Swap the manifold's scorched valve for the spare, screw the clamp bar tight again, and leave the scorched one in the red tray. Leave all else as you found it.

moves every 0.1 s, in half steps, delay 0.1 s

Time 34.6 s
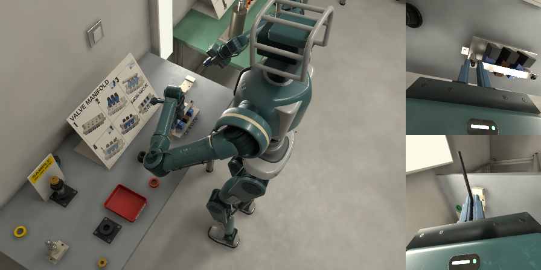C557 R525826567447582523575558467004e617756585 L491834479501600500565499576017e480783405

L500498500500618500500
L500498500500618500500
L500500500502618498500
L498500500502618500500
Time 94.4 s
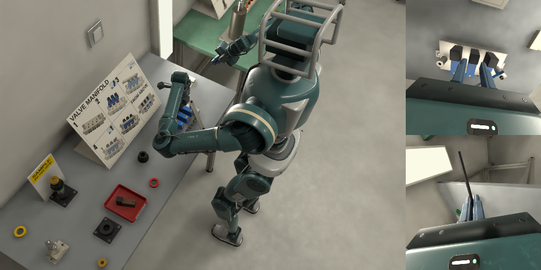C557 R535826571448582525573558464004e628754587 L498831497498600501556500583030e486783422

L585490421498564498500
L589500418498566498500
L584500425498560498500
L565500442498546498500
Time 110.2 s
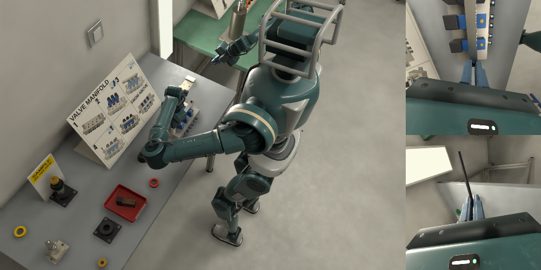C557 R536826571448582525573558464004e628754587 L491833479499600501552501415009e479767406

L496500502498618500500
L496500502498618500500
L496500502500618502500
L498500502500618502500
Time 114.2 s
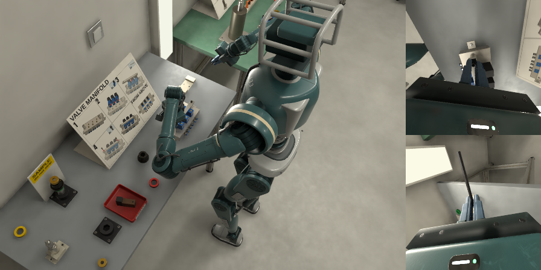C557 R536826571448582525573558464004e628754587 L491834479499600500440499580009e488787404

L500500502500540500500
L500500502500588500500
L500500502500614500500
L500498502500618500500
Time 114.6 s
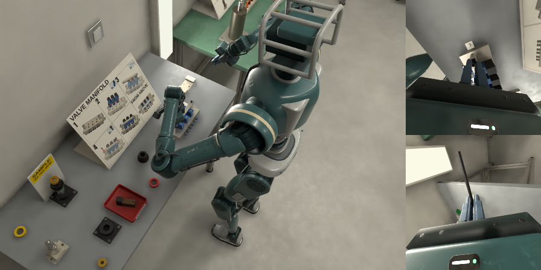C557 R535826571448582525573558464004e628754587 L491834479499600500468499595009e487785404

L500498500500618500500
L500498500498618500500
L500498500498618500500
L500498500498618500500
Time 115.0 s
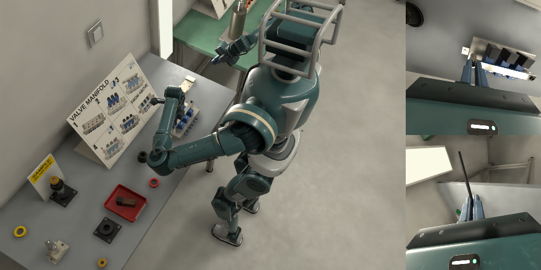C557 R535826571448582525574558464004e628754587 L491834479499600500554500584009e484779404

L498498500500618500500
L498498500500618500500
L498498500498618502500
L498498500498618502500e488470505
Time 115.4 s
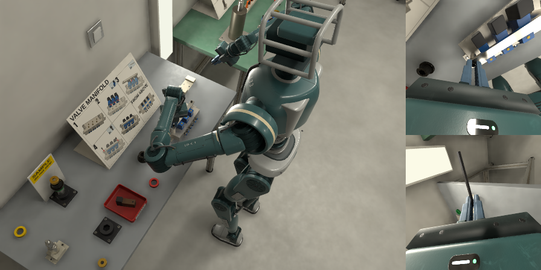C557 R536826571448582525573558464004e628754587 L491834479499600501600501499009e481773405

L498498500498618500500
L498498500498618500500
L496498500500618500500
L496498500500618500500
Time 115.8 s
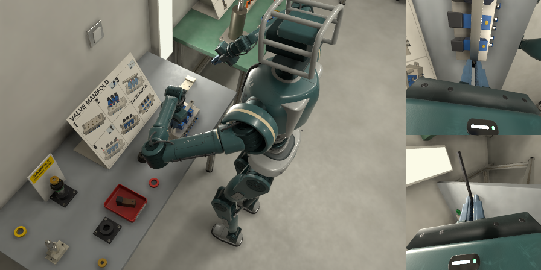C557 R536826571448582525573558464004e628754587 L491834479499600500561501421009e479768405

L496498500498618502500
L496498500498618502500
L496498502500618502500
L496498502500618502500
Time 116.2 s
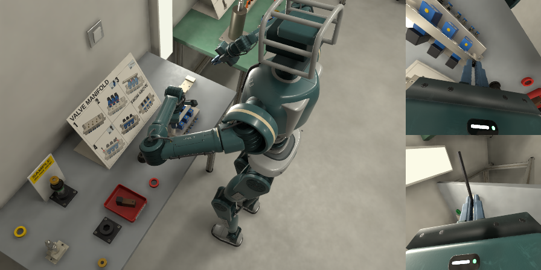C557 R536826571448582525573558464004e628754587 L491834479499600500488500401009e478765406

L496498502498618502500
L496498502498614502500
L496498502500576502500
L496498504500530502500
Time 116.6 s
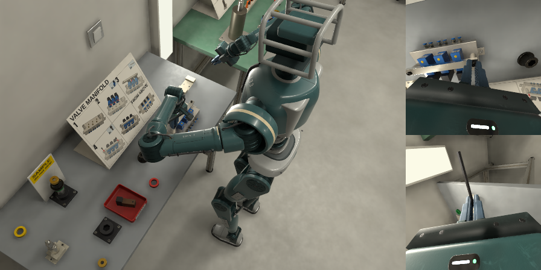C557 R536826571448582525573558464004e627754587 L491834479499600500412499453009e477760407

hold
hold
L500500500500500500500
hold
hold
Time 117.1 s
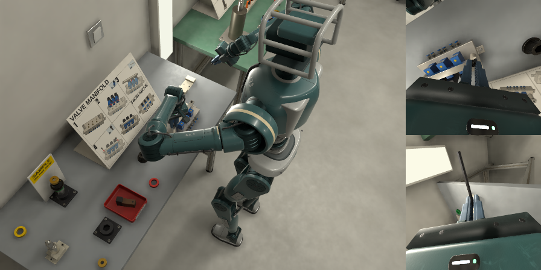C557 R535826571448582525573558464004e627754587 L491834479499600500409499459009e477760408

hold
L500500500500500500515
L500500500500500500508
hold
L498500502502468500500
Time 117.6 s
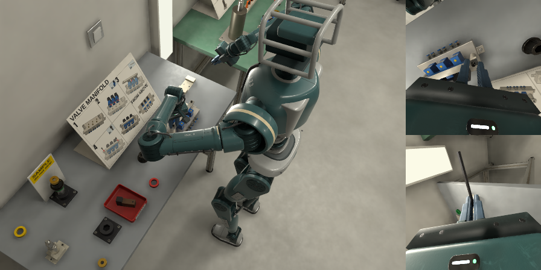C557 R536826571448582525573558464004e627754587 L491834479499600500409499459017e477760407

L498498502502420500500
L498498502502390500500
L498500500502382500500
L500502500502382500500
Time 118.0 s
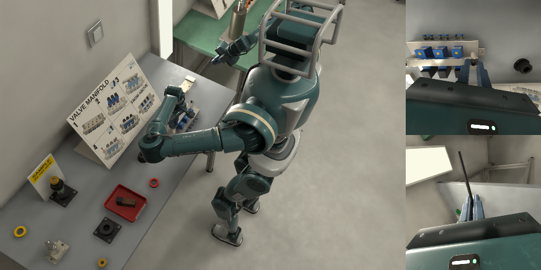C557 R535826571448582525574558464004e628754587 L491834479499600501440500420017e478763407

L500500500500382500500
L502500500500382500500
L500500500502382500500
L500500500502382500500
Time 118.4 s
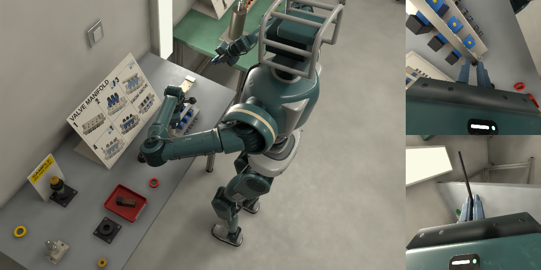C557 R536826571448582525574558464004e628754587 L491834479499600500525500403017e479767406

L500500500502382500500
L500500500502382500500
L500500500500382500500
L500500500500382500500
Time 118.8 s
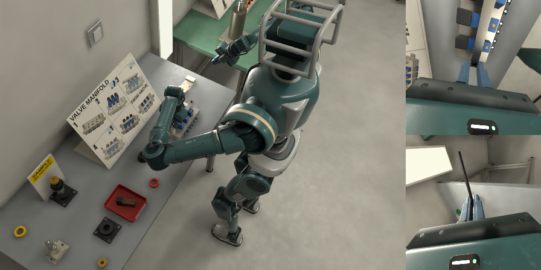C557 R536826571448582525574558464004e628754587 L491834479499600501591501459017e481772405

L500500500502382500500e508518498
L500500500502382500500
L500502500500382500500
L500502500500382500500
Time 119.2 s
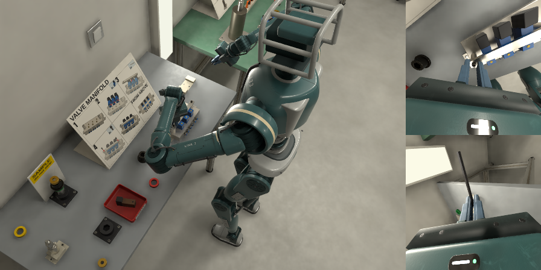C557 R536826571448582525574558464004e628754587 L491834479499600501583500556017e483778404

L502500500502384502500
L502500498502382502500
L500500500500382500500
L500500500500382500500
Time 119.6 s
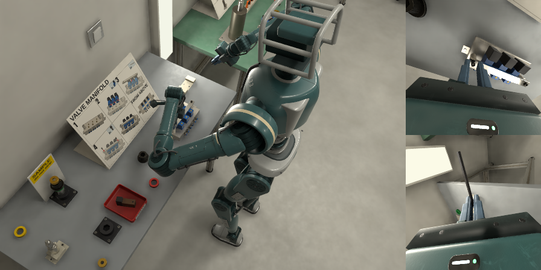C557 R536826571448582525573558464004e628754587 L491834479499600501509499600017e486783404

L500500500502382500483
L500500500502414500500
L500502500500462500500
hold
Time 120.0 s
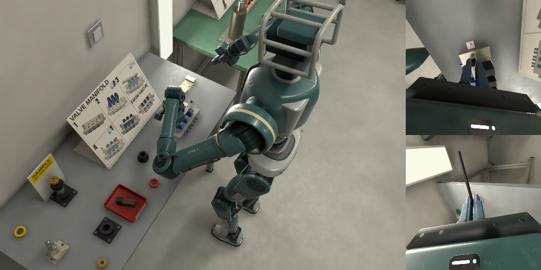C557 R536826571448582525573558464004e628754587 L491834479499600501443499582009e489788404

L500502500500500500500
L500502502500532500500
L500502502500580500500
L498500500500610500500
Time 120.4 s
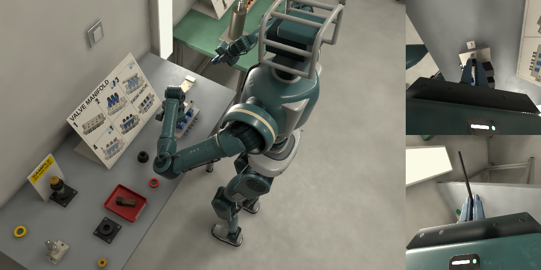C557 R536826571448582525573558464004e628754587 L491834479499600500455499589008e488786404

L498500500500616500500
L498500500498618500500
L498500500498618502500
L498500500500618502500
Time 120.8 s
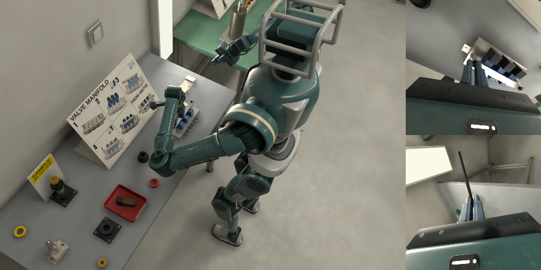C557 R536826571448582525573558464004e628754587 L491834479499600500541500591008e484780404

L498500500500618500500
L498500500498618500500
L498500502498618500500e486470505
L498500502498618500500
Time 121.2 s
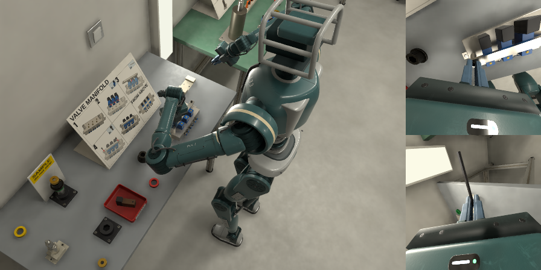C557 R536826571448582525573558464004e628754587 L491834479499600500597501525008e482774404

L498500502500618502500
L498500502500618502500
L498500502498618500500
L498500502498618500500
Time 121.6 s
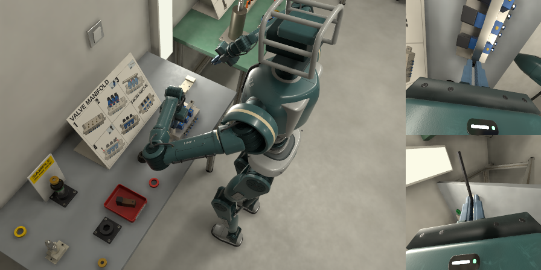C557 R536826571448582525573558464004e627754587 L491834479499600500580501440008e480769405

L498500502500618500500
L498500502500618500500
L498500502500618502500
L498500502500618502500
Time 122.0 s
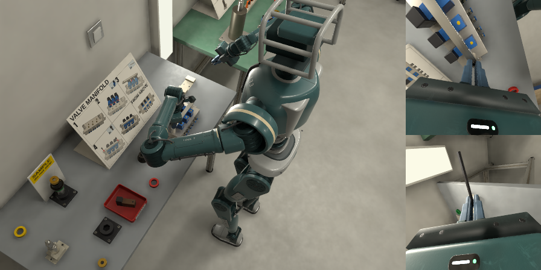C557 R536826571448582525573558464004e627754587 L491834479499600500515500401008e479766406

L498500502498618500500
L498500502498618500500
L498500502500618502500
L498500502500586502500
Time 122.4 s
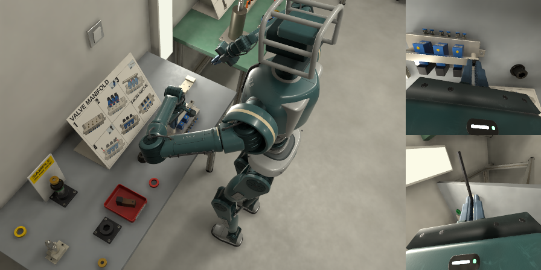C557 R536826571448582525573558464004e627754587 L491834479499600500424500435008e477762407

L498500502500538500500
L498500502500510500500
hold
L498500502500500502514
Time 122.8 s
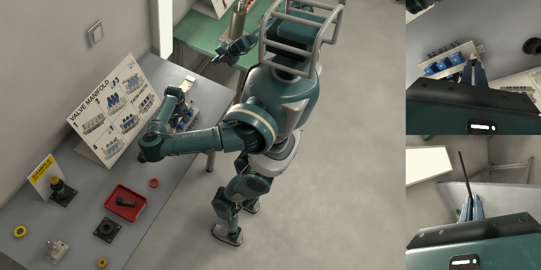C557 R536826571448582525573558464004e627754587 L491834479499600501409500459008e477761407

L498500502500498502509
hold
L500500500
hold
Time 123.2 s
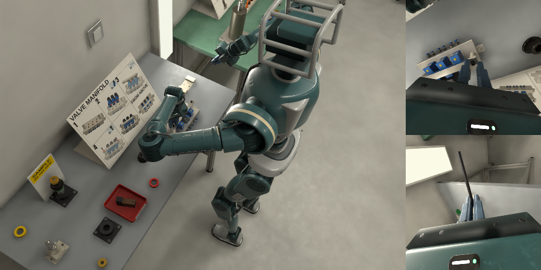C557 R535826571448582525574558464004e627754587 L491834479499600501409499458017e477761407

L500500500500470500500
L500500500502422500500
L500500500502390500500e502508496
L500500500502382500500
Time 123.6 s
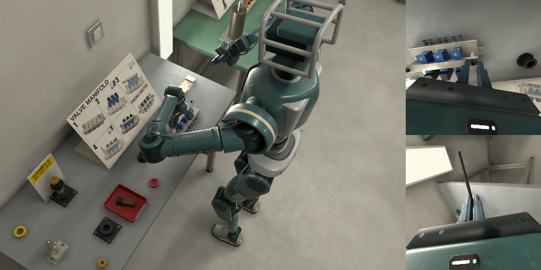C557 R535826571448582525574558464004e627754587 L491834479499600501432500427017e477762407

L500500500502382500500
L500500500502382498500
L500500500502382498500
L500502500500382500500
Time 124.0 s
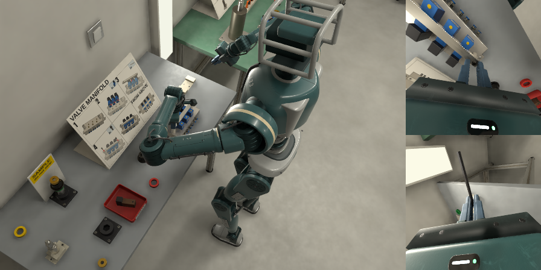C557 R535826571448582525574558464004e628754587 L491834479499600501525501403017e479766406

L500500500500382500500
L500500500502382500500
L500500498502382500500
L500500498502382500500
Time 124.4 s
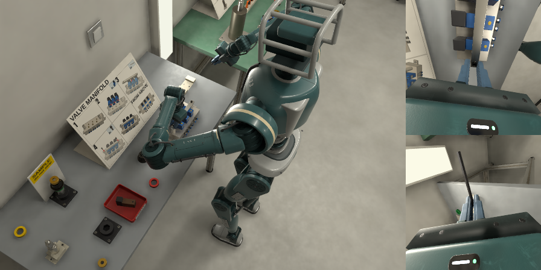C557 R535826571448582525573558464004e628754587 L491834479499600501591501459017e480771405

L500500500502382500500
L500500500500382500500
L502500500500384500500
L502502500500384500500
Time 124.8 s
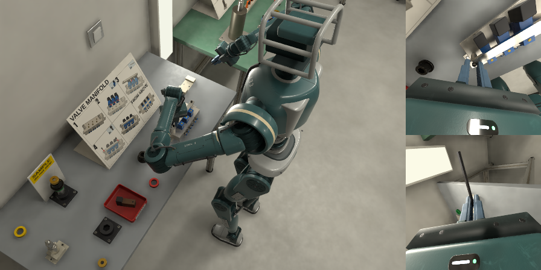C557 R536826571448582525573558464004e628754587 L491834479499600500593501536017e482775404

L500502502502382502500
L500500500502382502500
L500500500502382500500
L500500500502382500500
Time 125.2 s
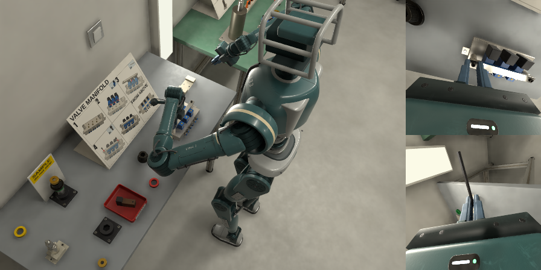C557 R536826571448582525573558464004e628754587 L491834479499600501520499598017e485782404

L500500500500382500500
L502500500500382500483e514522503
L500502500500412500500
L500502500500460500500
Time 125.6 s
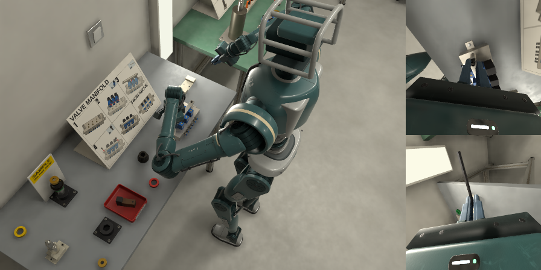C557 R535826571448582525573558464004e627754587 L491834479499600500448499585010e488786404

hold
hold
L498500500500532500500
L498500500500580500500
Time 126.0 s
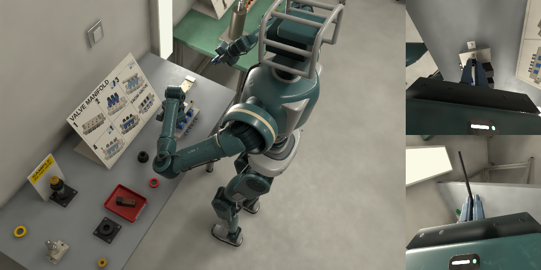C557 R536826571448582525573558464004e627754587 L491834479499600500442499582009e489787404

L498500500500610500500
L498500500500618500500
L498500500498618500500
L498500500498618500500
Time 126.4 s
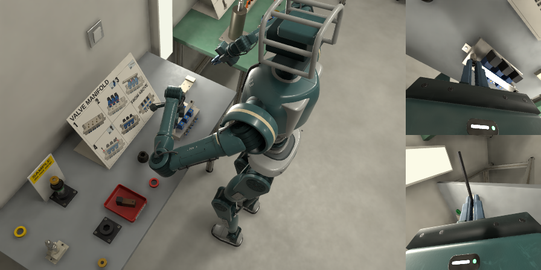C557 R536826571448582525573558464004e627754587 L491834479499600500530500595009e485781404

L498500500500618500500
L498500500500618500500
L498500500498618502500
L498500500498618502500
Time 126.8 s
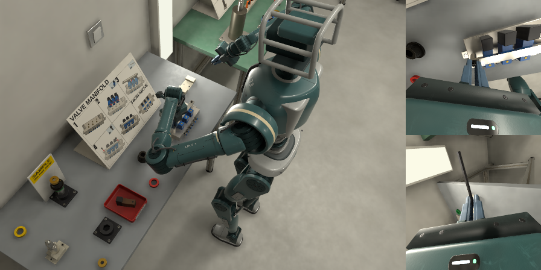C557 R536826571448582525573558464004e627754587 L491834479499600500593501536009e482776404

L498500500498618502500
L498500500500618500500
L498500500500618500500
L496500500498618500500
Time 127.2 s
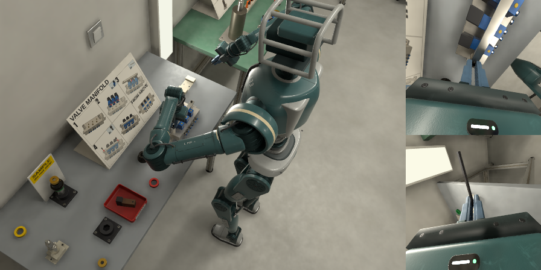C557 R536826571448582525573558464004e627754587 L491834479499600501586501450009e480771405

L496500500498618502500
L496500500498618502500
L496500500500618502500
L498500502500616500500
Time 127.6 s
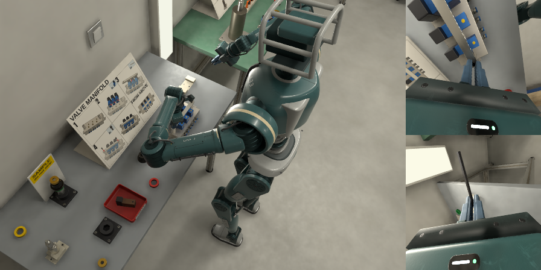C557 R536826571448582525573558464004e627754587 L491834479499600500526501403008e479768406

L498500502498618500500
L498500502498618502500
L498500502498618502500e493474508
L498500502498618500500
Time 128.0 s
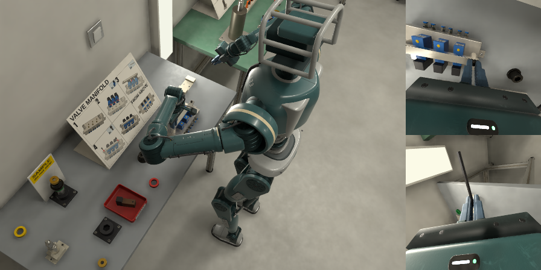C557 R536826571448582525573558464004e627754587 L491834479499600501441500419008e478764406

L498500502500588500500
L498500500500540502500
hold
hold
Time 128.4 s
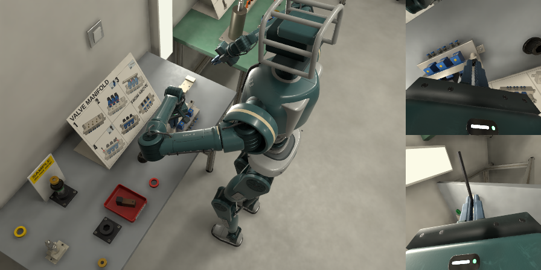C557 R536826571448582525573558464004e627754587 L491834479499600501409499459008e477760407

L498500500500498500515
L498500500500498500509
hold
L500500502
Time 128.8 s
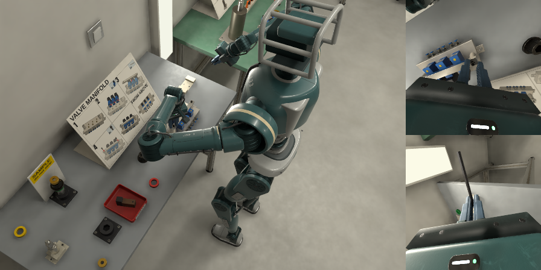C557 R535826571448582525574558464004e627754587 L491834479499600500409499458017e477760407

L500500502500490500500
L500500500500446500500
L500500500502402500500
L500500500502384500500
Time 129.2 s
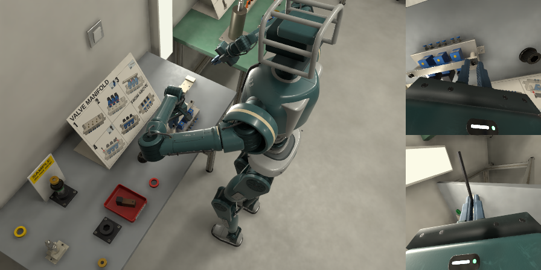C557 R535826571448582525573558464004e627754587 L491834479499600501432500427017e477762407

L500500498502382500500
L500500500502382500500
L502500500502382500500
L500500500502382500500
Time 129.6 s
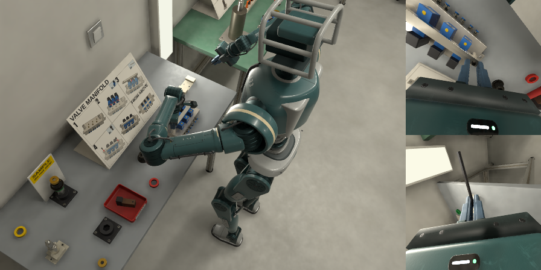C557 R536826571448582525574558464004e627754587 L491834479499600501515501401017e479766406

L500500500500382500500
L500500500502382500500
L500502500502382500500
L500502498502382500500e506516496
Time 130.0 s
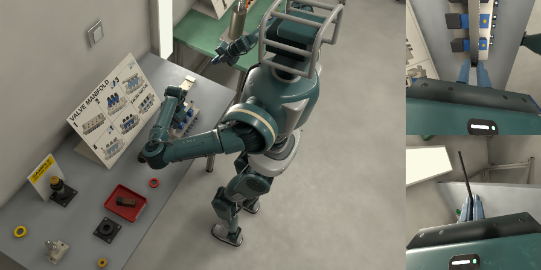C557 R536826571448582525574558464004e627754587 L491834479499600501586501449017e480771405

L500500500502384500500
L500500500502384500500
L500500500502382500500
L502500500502382500500
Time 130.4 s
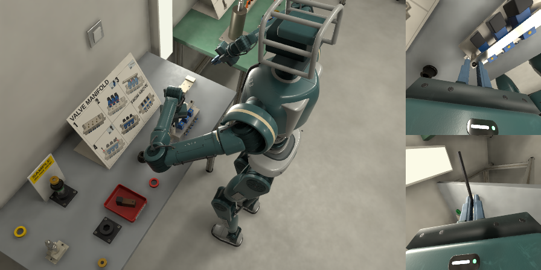C557 R535826571448582525574558464004e628754587 L491834479499600501594501535017e482775404

L500500500500382500500
L500500500500382500500
L500500500502382500500
L500500500502382500500
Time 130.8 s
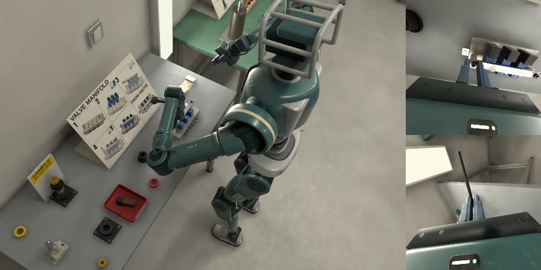C557 R535826571448582525573558464004e628754587 L491834479499600500541500591017e484779404

L500500500502382500500
L500502500500382500500
L502502500500394500483
L500500500500436500500
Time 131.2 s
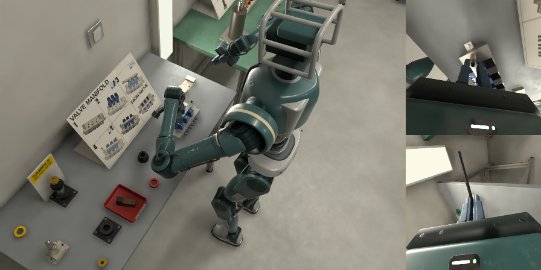C557 R536826571448582525573558464004e628754587 L491834479499600501456499590017e488785404

hold
hold
L498500502500512500500
L498500502500554500500
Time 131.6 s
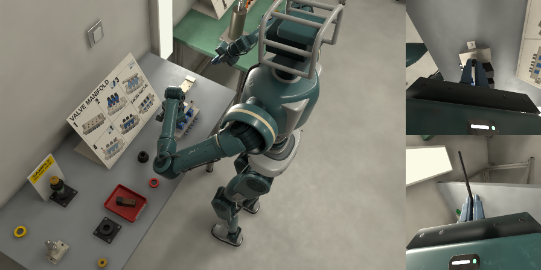C557 R536826571448582525573558464004e628754587 L491834479499600500441499581009e489788404

L498500502500598500500
L498500502500616500500
L498500500500618500500
L498500500500620502500e482466499
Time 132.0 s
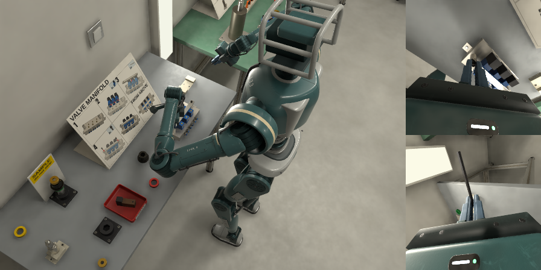C557 R536826571448582525573558464004e628754587 L491834479499600500518500598009e485782404

L498500500500620502500
L498500500498618500500
L498500500498618500500
L498500500498618500500
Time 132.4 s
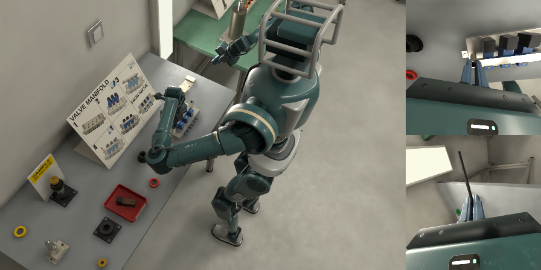C557 R536826571448582525573558464004e628754587 L491834479499600500583500556009e483777404

L498498500500620502500
L498498500500620502500
L498498500498618500500
L496498500498618500500
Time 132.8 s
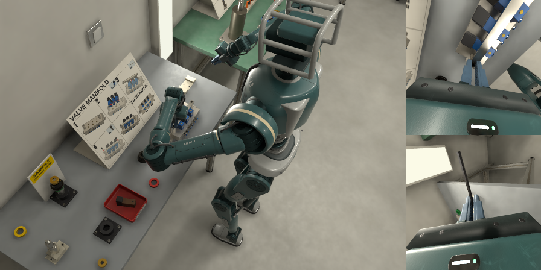C557 R536826571448582525574558464004e627754587 L491834479499600501596501470009e481772405

L496498500498620502500
L496498500500618502500
L496498500500618500500
L496498500498618502500
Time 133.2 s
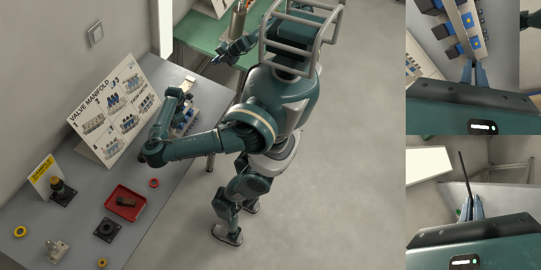C557 R536826571448582525573558464004e627754587 L491834479500600501526501403009e479767405

L496498500498618502500
L496498502498620502500
L496498502500620502500
L496498502500618500500
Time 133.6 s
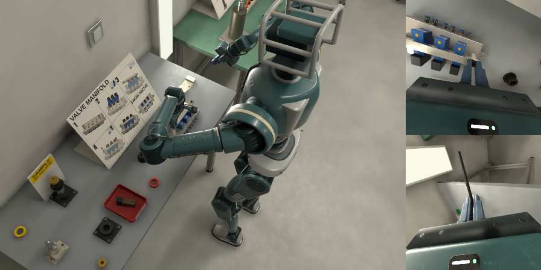C557 R536826571448582525573558464004e627754587 L491834479499600500450500413009e478764406

L496498502498606500500
L496498502500564502500e496484506
hold
L496498504500504502500
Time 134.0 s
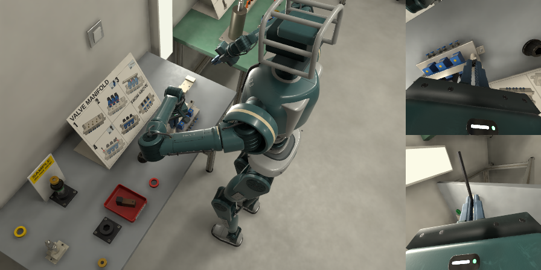C557 R536826571448582525573558464004e627754587 L491834479499600500409500458009e477761407

hold
hold
L500500500500500500500
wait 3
L500500500500500500515
